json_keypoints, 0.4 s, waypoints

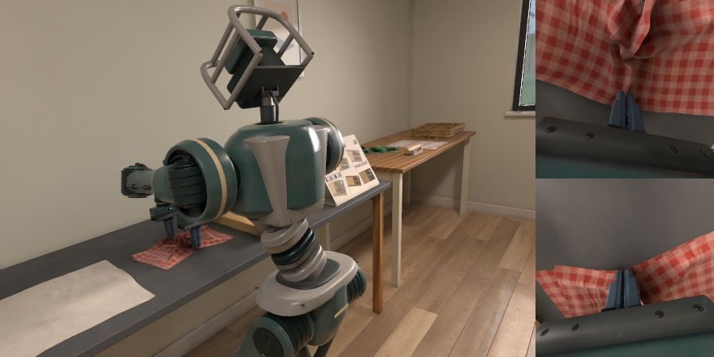R 427 0 825, 4 1 -100, -3 100 1, 2. L 561 18 831, -9 0 -100, -4 100 0, 2. Base. Camera -569 630 1336, 68 -69 -25, -73 -68 -8
{"right": {"points": [422.3, -0.8, 945.3, 427.5, -11.0, 825.4, 427.0, 11.2, 825.5]}, "left": {"points": [571.9, 18.4, 950.9, 560.8, 29.1, 831.4, 561.6, 7.3, 831.3]}, "base": [0.0, 0.0, 0.000]}

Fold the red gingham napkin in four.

{"right": {"points": [420.5, 0.1, 964.9, 425.7, -9.5, 844.9, 425.2, 11.6, 845.1]}, "left": {"points": [572.3, 18.9, 978.1, 561.1, 29.0, 858.6, 561.8, 8.4, 858.6]}}
